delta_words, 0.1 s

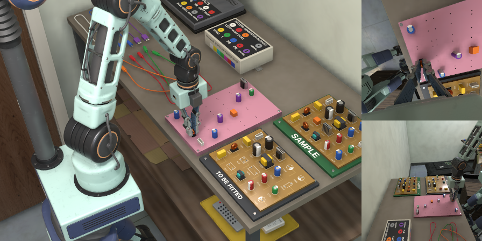R -61 1285 1337, 0 100 0, 86 0 51, 8. Camera 1312, -5 68 73, 100 7 0

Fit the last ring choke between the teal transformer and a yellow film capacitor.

R up 13 near 1 close 8
